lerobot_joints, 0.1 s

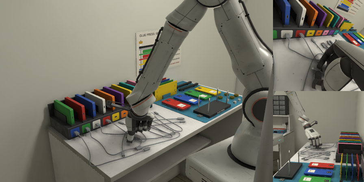R joints -35 22 132 -92 42 144, 523 179 3, 15 12 -98, 74 -67 3, 0, tips 24 50 155, 26 79 156, 9 62 97, -14 58 86, -30 57 78. Torso joints 518. Base. Camera -317 684 572, 79 -51 -34, -55 -84 -2
{"j1.pos": -35.4, "j2.pos": 21.7, "j3.pos": 132.2, "j4.pos": -92.4, "j5.pos": 41.7, "j6.pos": 143.6, "grip.pos": 0, "thumb_x.pos": 24.0, "thumb_y.pos": 50.0, "thumb_z.pos": 154.5, "index_x.pos": 26.3, "index_y.pos": 78.8, "index_z.pos": 156.5, "middle_x.pos": 9.0, "middle_y.pos": 62.3, "middle_z.pos": 97.0, "ring_x.pos": -13.8, "ring_y.pos": 58.4, "ring_z.pos": 86.2, "little_x.pos": -30.4, "little_y.pos": 56.8, "little_z.pos": 78.1, "t1.pos": 518.4, "forward.pos": 0.0, "left.pos": 0.0, "turn_left.pos": 0.0}

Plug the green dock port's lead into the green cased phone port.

{"j1.pos": -35.5, "j2.pos": 22.5, "j3.pos": 132.4, "j4.pos": -93.5, "j5.pos": 41.5, "j6.pos": 145.1, "grip.pos": 2, "thumb_x.pos": 24.9, "thumb_y.pos": 50.4, "thumb_z.pos": 154.3, "index_x.pos": 25.2, "index_y.pos": 83.1, "index_z.pos": 156.6, "middle_x.pos": 8.5, "middle_y.pos": 64.4, "middle_z.pos": 102.0, "ring_x.pos": -13.8, "ring_y.pos": 55.8, "ring_z.pos": 91.4, "little_x.pos": -30.4, "little_y.pos": 56.8, "little_z.pos": 82.1, "t1.pos": 518.3, "forward.pos": -0.1, "left.pos": 0.0, "turn_left.pos": 0.0}
